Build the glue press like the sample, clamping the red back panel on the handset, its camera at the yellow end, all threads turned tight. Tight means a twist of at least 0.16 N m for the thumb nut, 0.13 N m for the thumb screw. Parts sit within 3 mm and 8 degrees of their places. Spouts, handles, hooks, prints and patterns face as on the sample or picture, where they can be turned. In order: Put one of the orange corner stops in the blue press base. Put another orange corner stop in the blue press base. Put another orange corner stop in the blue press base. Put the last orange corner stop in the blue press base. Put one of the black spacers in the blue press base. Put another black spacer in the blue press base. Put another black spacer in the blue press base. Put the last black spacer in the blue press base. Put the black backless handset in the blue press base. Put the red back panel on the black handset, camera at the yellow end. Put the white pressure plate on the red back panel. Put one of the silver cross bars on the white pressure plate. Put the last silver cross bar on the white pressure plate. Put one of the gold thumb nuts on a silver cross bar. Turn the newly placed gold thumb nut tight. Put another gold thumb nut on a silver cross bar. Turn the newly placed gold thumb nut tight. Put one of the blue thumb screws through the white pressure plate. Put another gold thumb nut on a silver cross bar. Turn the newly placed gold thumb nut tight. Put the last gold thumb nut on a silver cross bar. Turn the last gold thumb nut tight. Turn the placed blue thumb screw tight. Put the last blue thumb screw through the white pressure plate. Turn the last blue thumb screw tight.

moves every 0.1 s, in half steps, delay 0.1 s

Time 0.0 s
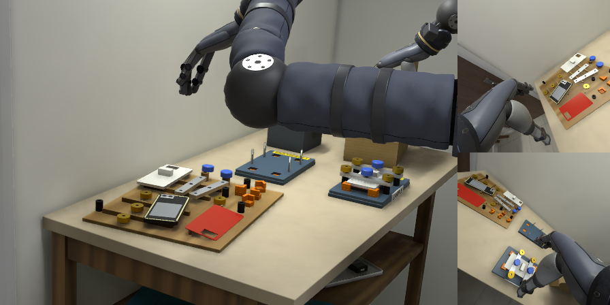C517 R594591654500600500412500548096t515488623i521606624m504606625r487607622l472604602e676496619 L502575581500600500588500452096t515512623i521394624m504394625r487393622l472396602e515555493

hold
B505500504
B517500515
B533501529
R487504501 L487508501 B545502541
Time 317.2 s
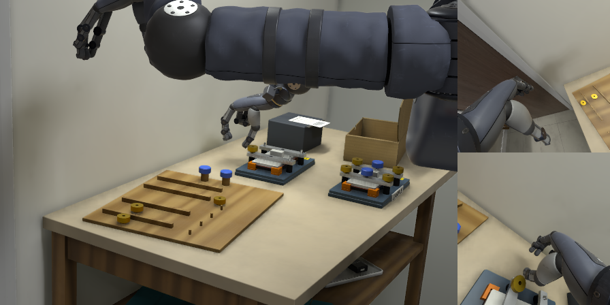C517 R517631706482598510415479548037t516522624i524574626m506574626r490541566l479539559e613559657 L460559567500600500595500470096t515512623i521394624m504394625r487393622l472396602e490538483

R533498466
R516500466
R499502465
R484500468t504499501e496504501
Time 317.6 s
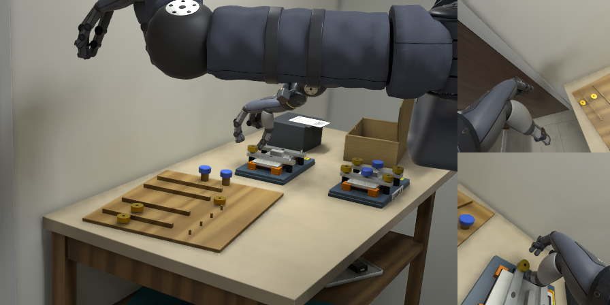C517 R522631700482598510415479548039t511519624i524574626m506574626r490541566l479539559e619555658 L461558567500600500595500470096t515512623i521394624m504394625r487393622l472396602e490538483

R468498480t505500501e483512499
R456498495t506503500
R451500513t505507499
R459502532t501510499
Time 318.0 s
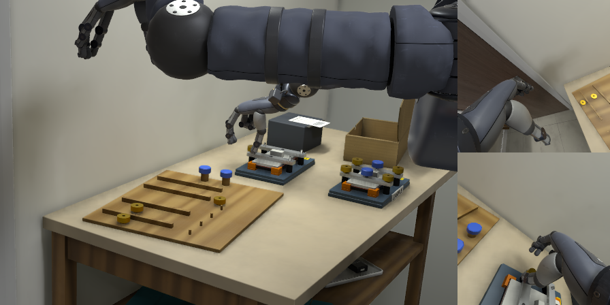C517 R514631698482598510415479548043t519516625i524574626m506574626r490541566l479539559e613559657 L461558566500600500595500470096t515512623i521394624m504394625r487393622l472396602e490538483

R491500549t499508499
R524500551t498502500
R544496519t497499500
R546498482
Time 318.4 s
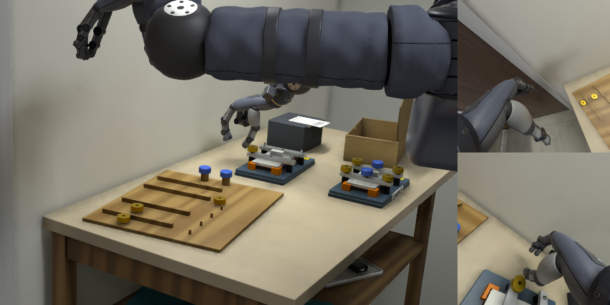C517 R517631706482598510415479548037t516522624i524574626m506574626r490541566l479539559e612558658 L460559567500600500595500470096t515512623i521394624m504394625r487393622l472396602e490538483

R533500466
R516500466t500498500
R499500465
R485500467t504498501
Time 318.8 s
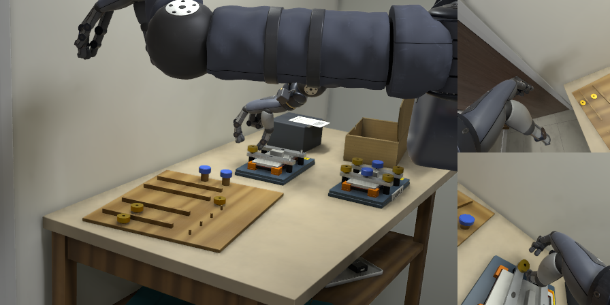C517 R522631700482598510415479548040t511519624i524574626m506574626r490541566l479539559e618554658 L461558567500600500595500470096t515512623i521394624m504394625r487393622l472396602e490538483

R479500478t506500501
R477500491t506503500
R483502492495500492500t505505500
R491504489492500484500t503507499
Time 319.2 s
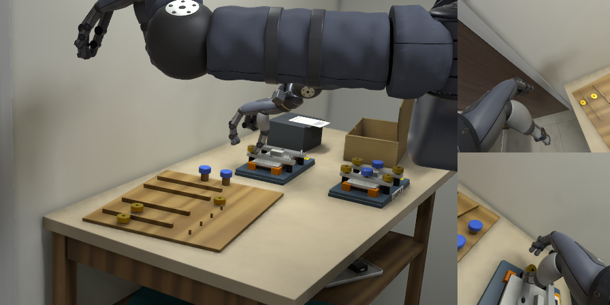C517 R518631696484598508414482548042t517517625i524574626m506574626r490541566l479539559e616556658 L461558566500600500595500470096t515512623i521394624m504394625r487393622l472396602e490538483

R509504499490500480500t500505500
R524506508490500480500t498501500
R527504511490500485500t497499500
R518502510493500490500
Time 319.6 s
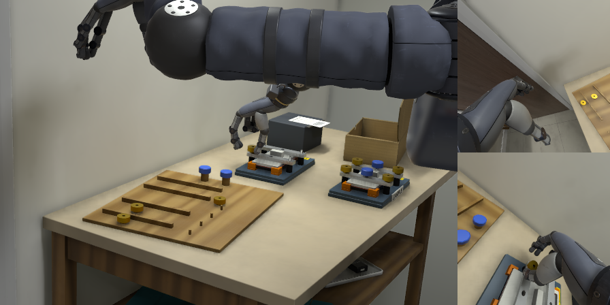C517 R522633697498600501413498549038t516521625i524574626m506574626r490541566l479539559e614556658 L461558566500600500595500470096t515512623i521394624m504394625r487393622l472396602e490538483

R508500505
hold
hold
hold
hold
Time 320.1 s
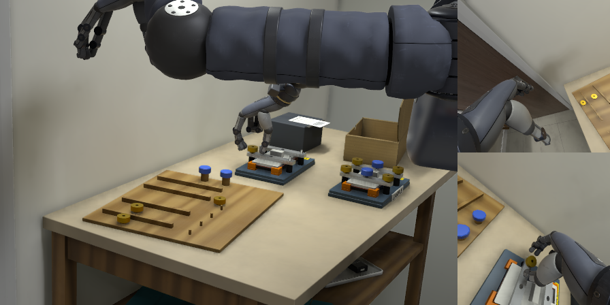C517 R523633697500600500413500549038t515520625i524574626m506574626r490541566l479539559e614556658 L461558566500600500595500470096t515512623i521394624m504394625r487393622l472396602e490538483

R502496511507500510500
R503492519512500518500
R505490523513500523500
R502492518513500523500
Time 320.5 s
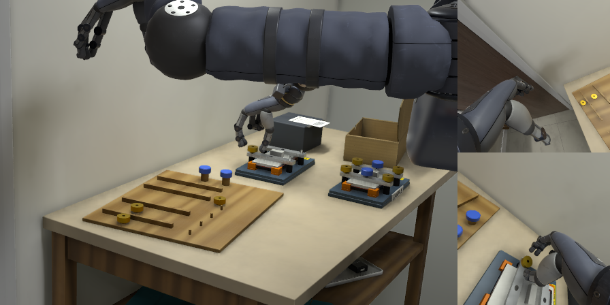C517 R523632701489599507414487549039t515520625i524574626m506574626r490541566l479539559e617554658 L461558566500600500595500470096t515512623i521394624m504394625r487393622l472396602e490538483

R494496509508500516500
R485498495
R489500490
R497500485t501501500
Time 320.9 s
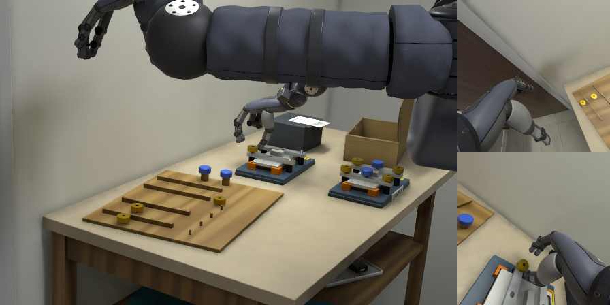C517 R522631702482598510415479548040t512519624i524574626m506574626r490541566l479539559e618555658 L461558567500600500595500470096t515512623i521394624m504394625r487393622l472396602e490538483

R494500476
R483500470t504502500
R468500480t505503500
R457500497t506505500
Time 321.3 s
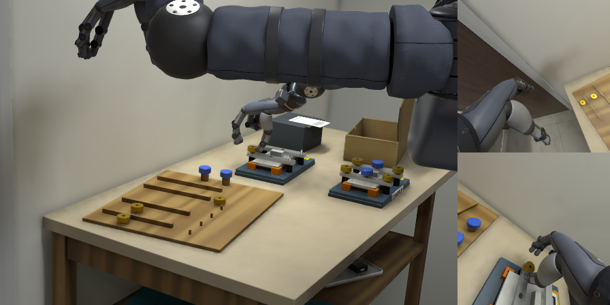C517 R519631697482598510415479548044t514515625i524574626m506574626r490541566l479539559e617556658 L461558566500600500595500470096t515512623i521394624m504394625r487393622l472396602e490538483

R455500515t504508500
R463500531t500509499
R492500546t498504499
R524500551t497499500
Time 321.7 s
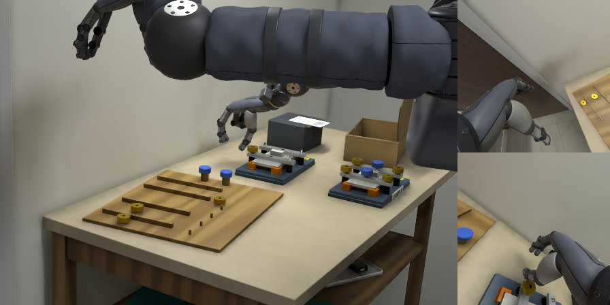C517 R512631703482598510415479548036t517523624i524574626m506574626r490541566l479539559e610561657 L460559566500600500595500470096t515512623i521394624m504394625r487393622l472396602e490538483

R545498521
R548498483
R535498465
R516500466
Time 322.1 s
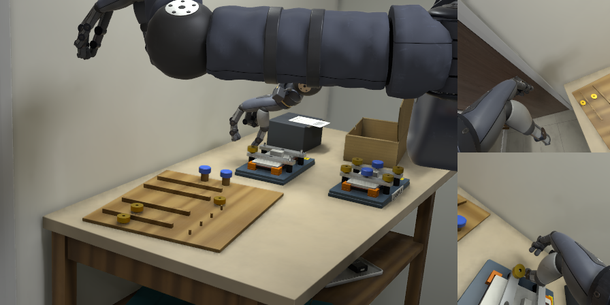C517 R521631703482598510415479548036t513522624i524574626m506574626r490541566l479539559e617555658 L461558567500600500595500470096t515512623i521394624m504394625r487393622l472396602e490538483

R497502466t502497500
R483500466t504498500
R469500478t506500500
R457498497t506503500e468520499
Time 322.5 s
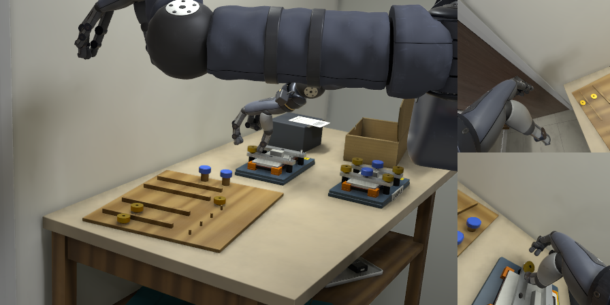C517 R519631697482598510415479548044t514514625i524574626m506574626r490541566l479539559e618556657 L461558566500600500595500470096t515512623i521394624m504394625r487393622l472396602e490538483

R452500515t504507500
R459500532t501509500
R492500546t499507499
R524498551t498501500
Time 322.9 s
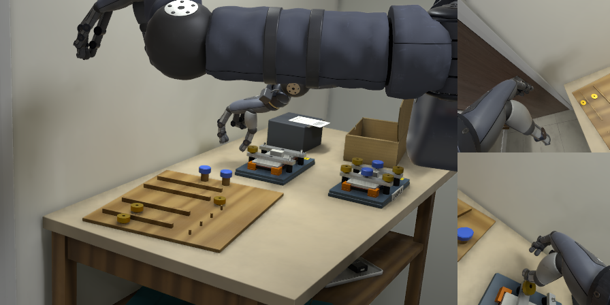C517 R512631703482598510415480548037t518522625i524574626m506574626r490541566l479539559e610560657 L460559566500600500595500470096t515512623i521394624m504394625r487393622l472396602e491538483

R543498522t497499500
R547498484
R535498465
R516498466t500498500
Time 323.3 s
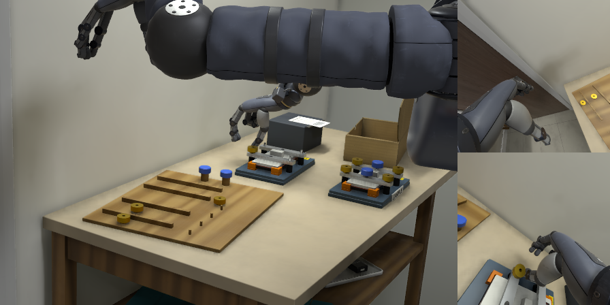C517 R521631703482598510415479548036t513522624i524574626m506574626r490541566l479539559e617555658 L461558567500600500595500470096t515512623i521394624m504394625r487393622l472396602e490538483

R497500466t502497500
R483500466t504498500
R467500479t505500500
R457500497t506504500
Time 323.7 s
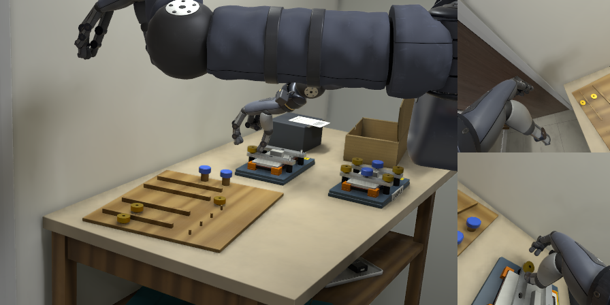C517 R519631697482598510415479548045t513514624i524574626m506574626r490541566l479539559e617556658 L461558566500600500595500470096t515512623i521394624m504394625r487393622l472396602e490538483

R452500515t505508500
R456500528t503513500
R490500547t499509500
R524500551t498502500
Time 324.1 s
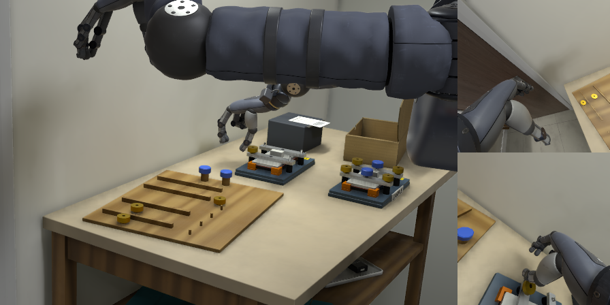C517 R512632703482598510415480548036t518522625i524574626m506574626r490541566l479539559e610560657 L460559566500600500595500470096t515512623i521394624m504394625r487393622l472396602e491538483

R543496522t497498500
R547496484
R533498466
R515502464
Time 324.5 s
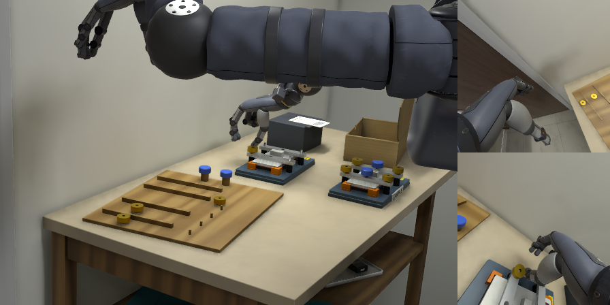C517 R521631703482598511415479548036t513522624i524574626m506574626r490541566l479539559e617555658 L461558567500600500595500470096t515512623i521394624m504394625r487393622l472396602e490538483

R496502464t502497500
R484500468t504499500
R479500478t505501500
R477498491499500498500t506504500
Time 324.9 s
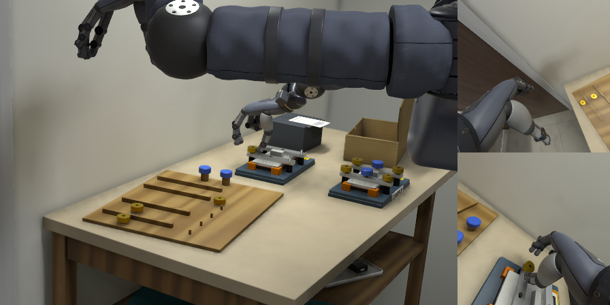C517 R520631697482598510415479548043t514516625i524574626m506574626r490541566l479539559e618555658 L461558566500600500595500470096t515512623i521394624m504394625r487393622l472396602e490538483

R483500492495500492500t504506500
R491504489490502485500
R509506499490502480500t500505500
R526506507490500480500t498501500
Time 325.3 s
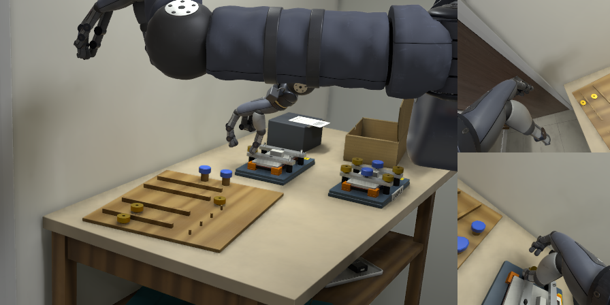C517 R519632696492600505414491549037t518521625i524574626m506574626r490541566l479539559e614556658 L460559566500600500595500470096t515512623i521394624m504394625r487393622l472396602e491538483

R527504509493498486500t497499500
R520502509493500490500
hold
R501500502499500498500
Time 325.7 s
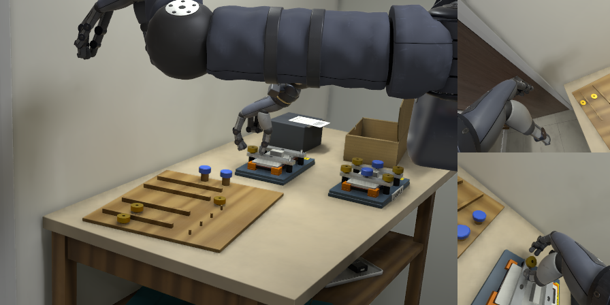C517 R523633697500600500413500549038t515521625i524574626m506574626r490541566l479539559e614556658 L461558566500600500595500470096t515512623i521394624m504394625r487393622l472396602e490538483

hold
hold
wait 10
Rt500505500i500493500m500494500
hold
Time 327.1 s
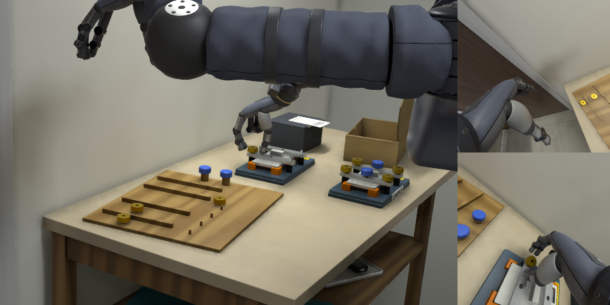C517 R523633697500600500413500549036t515521625i524572626m506572626r490541566l479539559e614556658 L461558566500600500595500470096t515512623i521394624m504394625r487393622l472396602e490538483

Rt500505500i500493500m500494500
Rt500505500i500493500m500494500
Rt500505500i500493500m500494500
Rt500502500i499493500m500494500
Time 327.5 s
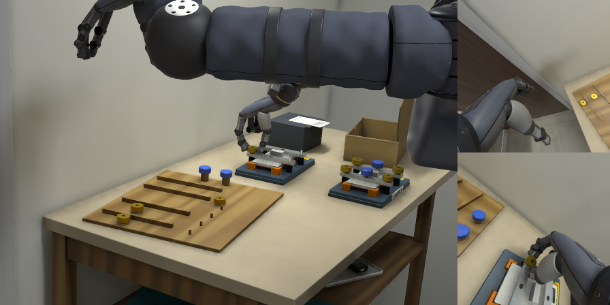C517 R523633697500600500413500549021t515527625i524563626m506564626r490541566l479539559e614556658 L461558566500600500595500470096t515512623i521394624m504394625r487393622l472396602e490538483

Rt500500499i499497499m500494499
Rt500506499i499495499m500497499
Rt501515496i499492497m500495497r500500498l500500498
Rt502524493i498489496m499492496r500500497
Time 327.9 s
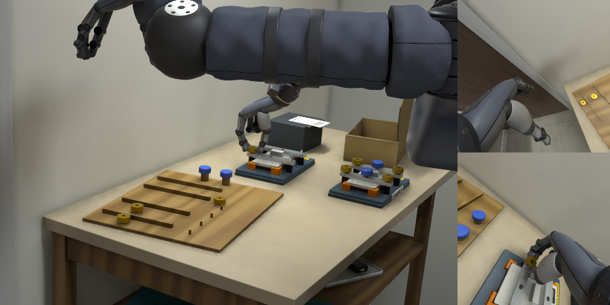C517 R523633697500600500413500549019t515527625i524561626m506561626r490541566l479539559e614556658 L460559566500600500595500470096t515512623i521394624m504394625r487393622l472396602e490538483

R502500499500508500500t502525491i498488495m499490495l501500497
R500500500500524500500t502524492i498487495r500500497
R501498502500536500500r500500497l501501497
R501498502500540500500m500489495r500500497
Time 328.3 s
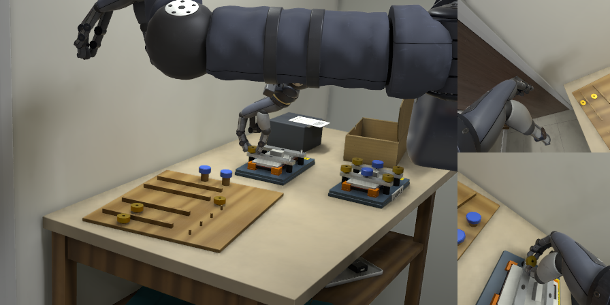C517 R523633697500600500421500562016t514529624i525560625m506562625r490540562l479539556e614556658 L460559566500600500595500470096t515512623i521394624m504394625r487393622l472396602e490538483

R501498502500540500500i497488496r500500497l500500498e493502500
R501498502500540500500t504523492r500500497l500500498
R503498501502538499500
R503498501502538499500
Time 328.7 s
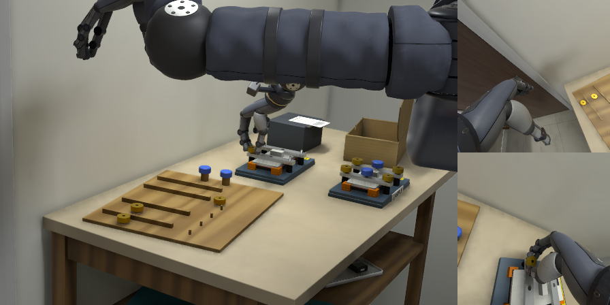C517 R523633697500600500443500582016t513529624i524559625m507562625r490540558l479540553e612558658 L460559566500600500595500470096t515512623i521394624m504394625r487393622l472396602e490538483

R503498501500540500500t505523492m499488495r500501498l500501499
R503498501500540500500
R503498501500540500500
R503498501500540500500t506523492m499487494r499501499l500501499
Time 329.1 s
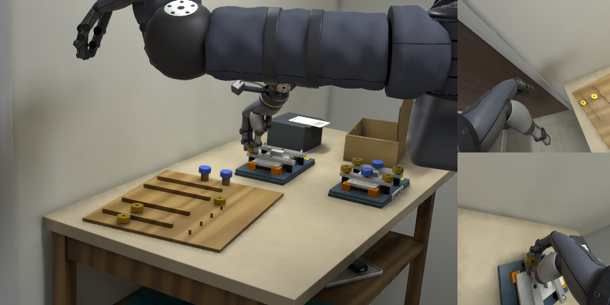C517 R523633697500600500469500595016t513530624i524558625m507563626r490541557l479541552e607562657 L460559566500600500595500470096t515512623i521394624m504394625r487393622l472396602e490538483

R503500501499540498500
R504500499499540498500
R504498499500540500500
R504498499500540500500
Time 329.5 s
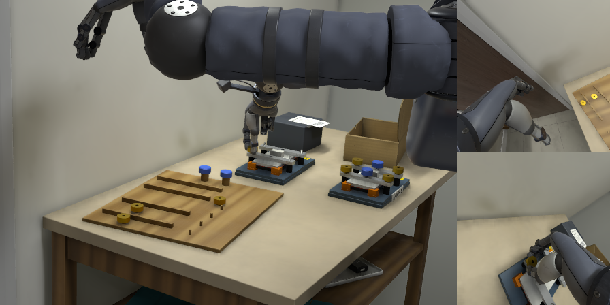C517 R523633697500600500498500600016t513530624i524558625m507563626r490542556l478542551e601566655 L460559567500600500595500470096t515512623i521394624m504394625r487393622l472396602e490538483

R504498499499540498500t507523493i497490497r500501499
R504500499499540498500
R503500498500540500500t509523492
R503500498500540500500e463506491
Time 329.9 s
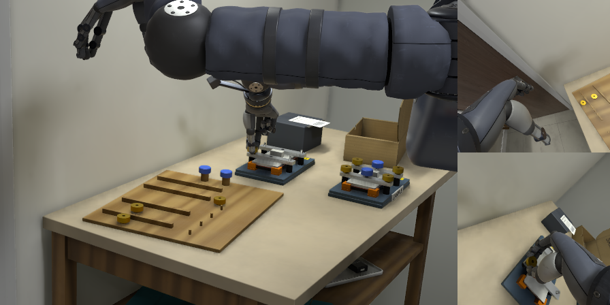C517 R523633697499600501527500596016t512530624i524558626m507563625r490543556l478542551e594570653 L460559566500600500595500470096t515512623i521394624m504394625r487393622l472396602e490538483

R503500498499530498500
Rt511523492i497489495m499486494
R503500498497504499500
hold
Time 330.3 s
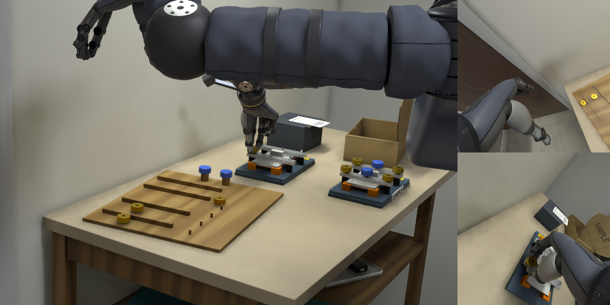C517 R523633698500600500539500592015t512530624i524558625m506563625r490543556l478542551e590570652 L460559567500600500595500470096t515512623i521394624m504394625r487393622l472396602e490538483

hold
R503500498499518498500
R503500498500534500500
R503500498500540500500
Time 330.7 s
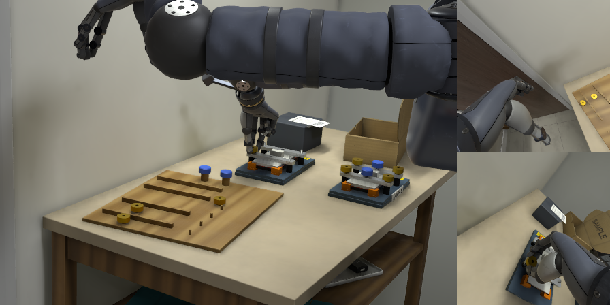C517 R523633698500600501550500587016t513530624i524558625m506563625r490543556l478542551e587571650 L460559567500600500595500470096t515512623i521394624m504394625r487393622l472396602e490538483

R503500498499538498500t511523492
R505500497499524498500
hold
hold
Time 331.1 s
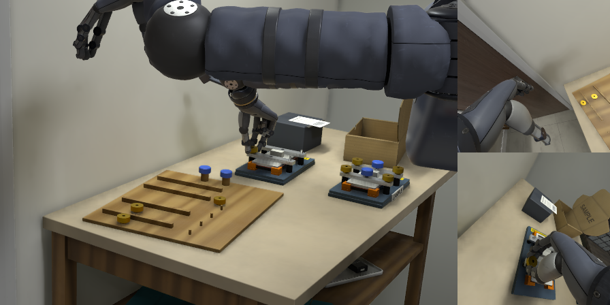C517 R523633698500600501564499577016t513530624i524558625m506563626r490543556l478542551e581572648 L460559567500600500595500470096t515512623i521394624m504394625r487393622l472396602e490538483

R502498499500500500500
hold
Rt513524491
hold
R502498499500500500500
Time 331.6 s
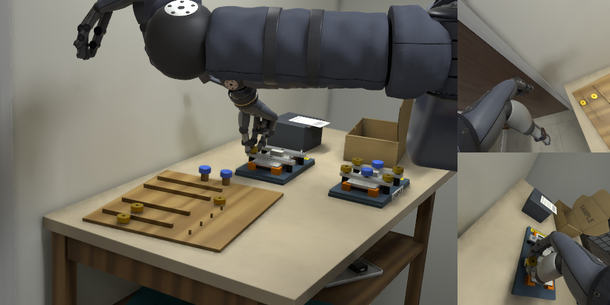C517 R523633698500600501564499577016t514529624i524558625m506563626r490543556l478542551e581572648 L460559567500600500595500470096t515512623i521394624m504394625r487393622l472396602e490538483

Rt504521493m499485493
Rt491514495m500489495
hold
Ri499492497m500490496
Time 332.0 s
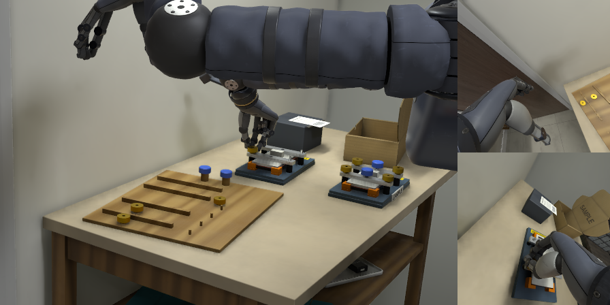C517 R523633699500600502564498577000t528546619i522554624m506559624r490543556l478542551e581572648 L460559567500600500595500470096t515512623i521394624m504394625r487393622l472396602e490538483

Ri499491497
hold
Rm500490496
Rt494505498i498492497
Rt493498500i499498499m500496497r500499502l500499501
Rt491484503i500510501m501506499r500498506l500499503
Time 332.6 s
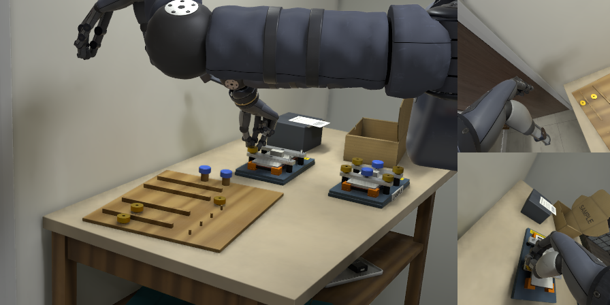C517 R524633699500600502565498576000t528547619i523554624m506558625r490543556l478542551e581572648 L461559567500600500595500470096t515512623i521394624m504394625r487393622l472396602e490538483

Rt490475505i501517502m501513500r500497507l501497506
R497500488t489472506i501516501m501513501r500499507l501498507
Rt487470506
Rt486476504i500503500r500500502
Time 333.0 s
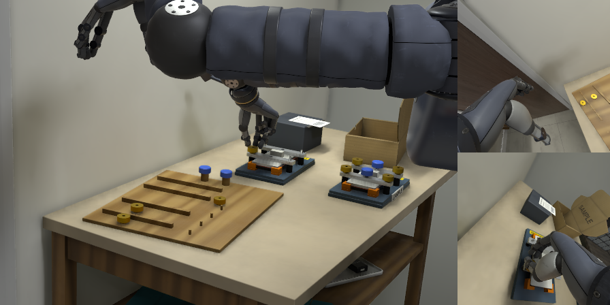C517 R523632698500600502565498576028t522528623i523571626m507570625r490540564l479539558e581572648 L461558566500600500595500470096t515512623i521394624m504394625r487393622l472396602e491538483

Rt494495501r500500502
Rt500505500i500499500r500500501
Rt502508499m500499500
Rt502506500
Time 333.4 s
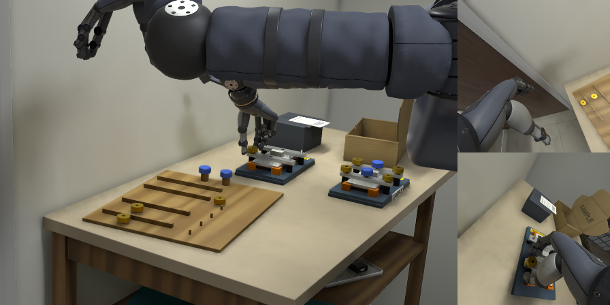C517 R523633698500600501564499577039t514518625i523572626m507572625r490540566l479539559e581572648 L461559567500600500595500470096t515512623i521394624m504394625r487393622l472396602e491538483

hold
hold
R502500499498512501500
R503500498497520499500
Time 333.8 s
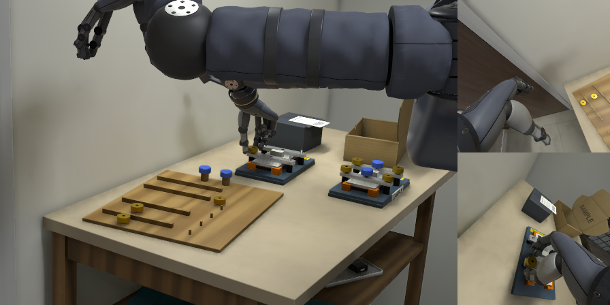C517 R523633698500600501565499576034t515522625i523571626m507571625r490540566l479539559e580572648 L461558566500600500595500470096t515512623i521394624m504394625r487393622l472396602e490538483

R501500497497514499500
hold
hold
hold
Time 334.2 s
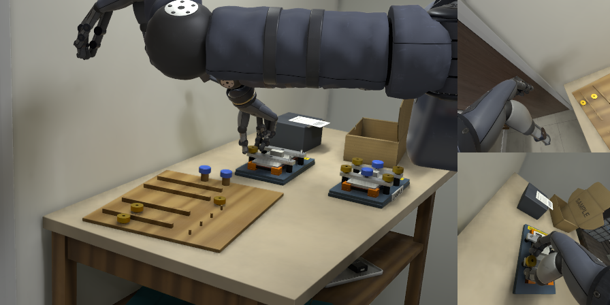C517 R523633697500600500571500570034t515523625i523571626m507571625r490540566l479539559e578572647 L460559566500600500595500470096t515512623i521394624m504394625r487393622l472396602e490538483

R501500502500484500500t500499500i500501500m500502500
R500500500500468500500
R502500499500462500500
R502500499501462502500
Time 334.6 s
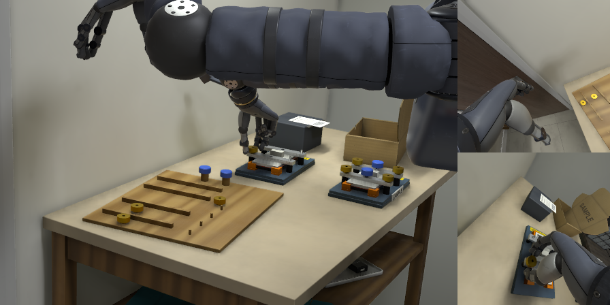C517 R523633697500600500559500580035t515522625i523572626m507572625r490540566l479539559e584572649 L460559566500600500595500470096t515512623i521394624m504394625r487393622l472396602e490538483

R500500500501460502500
R500500500500460500500
R500498500500462500500
R500498500500462500500
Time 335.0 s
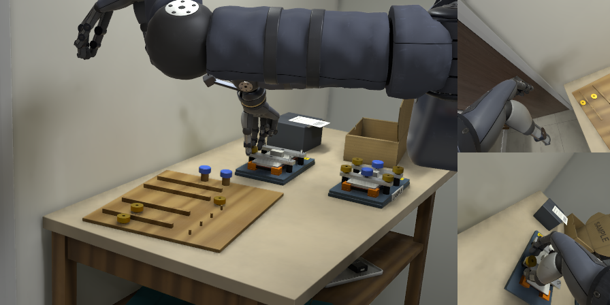C517 R523633697500600500533500594036t515522625i523572626m507573625r490540566l479539559e593570652 L461558566500600500595500470096t515512623i521394624m504394625r487393622l472396602e490538483

R502500499500462500500
R500500500498462501500
R500498500498466501500
R500498500500472500500
